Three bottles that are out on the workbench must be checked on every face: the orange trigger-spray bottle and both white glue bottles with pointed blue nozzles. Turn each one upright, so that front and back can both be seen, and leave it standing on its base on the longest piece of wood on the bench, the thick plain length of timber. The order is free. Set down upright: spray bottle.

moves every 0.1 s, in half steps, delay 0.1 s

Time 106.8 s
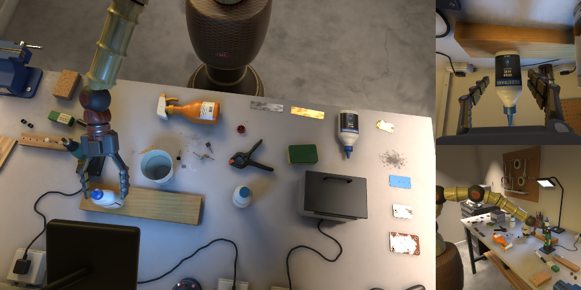C570 R416717291503550414600500504094e464629427

R503438548501502499500
R504438555504506496500
R509450545510514490500
R516472532516522484500
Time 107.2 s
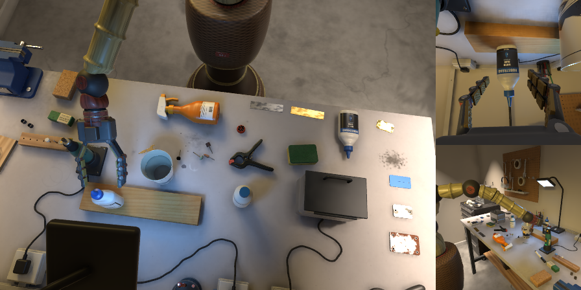C570 R416707300502551414600499502094e467620434

R523484525518526482500
R526488528518528482500
R528486534518528482500
R531490539518528482460
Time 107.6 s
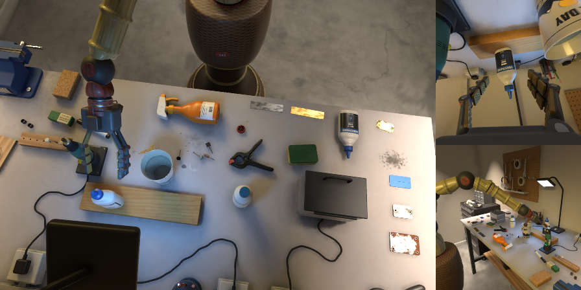C570 R420703306494561421598488483094e473607437

R530492544518528482460
R531498545520528480460
R531500548520528480500
R531502551518526482500
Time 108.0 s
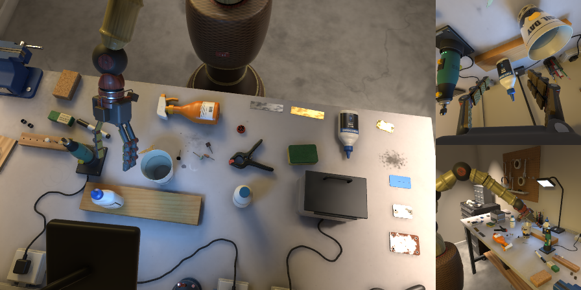C570 R426702315488571431590478461094e477595439

R530504555518526482460
R530506558517528480463
R530508561518528482500
R531512562520528480500
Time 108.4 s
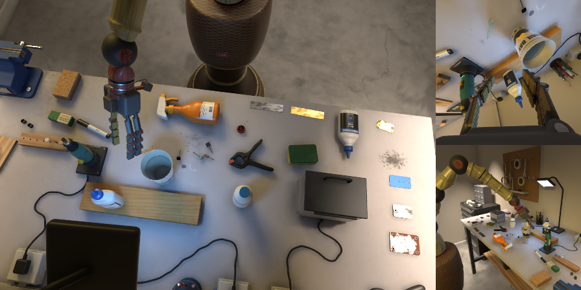C570 R432703325486581443576472442066e481586441

R530514564520528480500
R529514565520528480500
R529514565520528480500
R530516564520528480500
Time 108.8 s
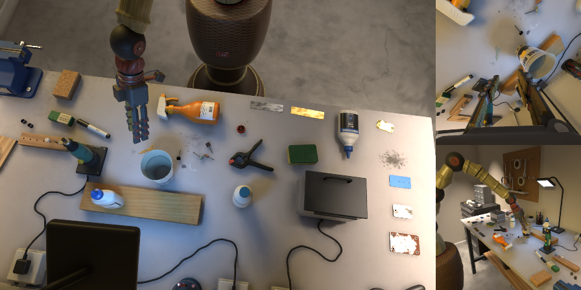C570 R438706338488589457559471424046e484582444

R531518562520528480500
R533516561520528480500
R531518559518528479500
R531518556517528480500
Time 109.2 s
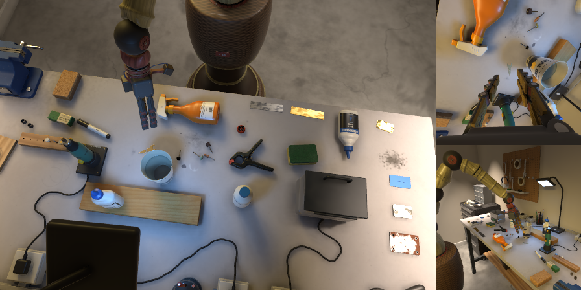C570 R444710351493595471537475411046e486581446

R530516552518528482500
R531516548520528480500
R531516542520528480500
R528516537517526480500
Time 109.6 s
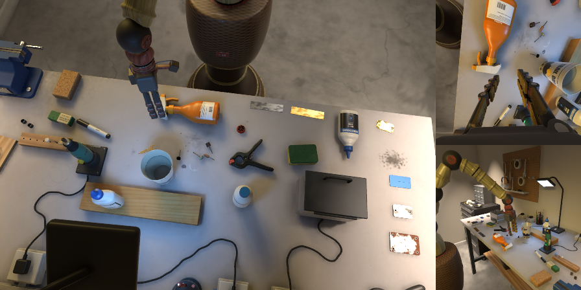C570 R451714362503599484515483402046e486581447

R524514530517526480500
R520514525517524483500
R516512516513520487500
R513510510510514490500
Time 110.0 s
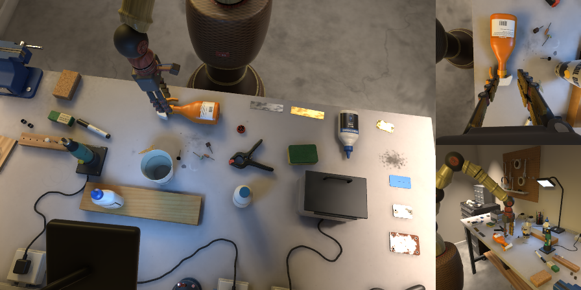C570 R456718368514599495494495400046e483583444

R509506508506508494500
hold
hold
hold
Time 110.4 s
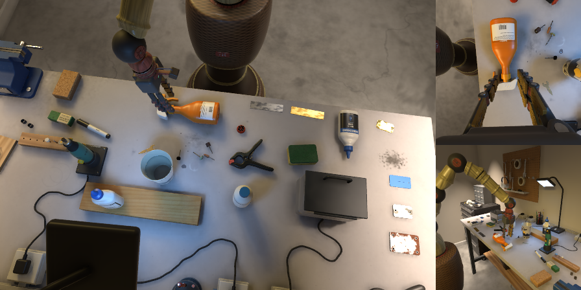C570 R457720369518598498487500401046e482584442

R507518507499500499500
R511542511
R514558511
R513558504
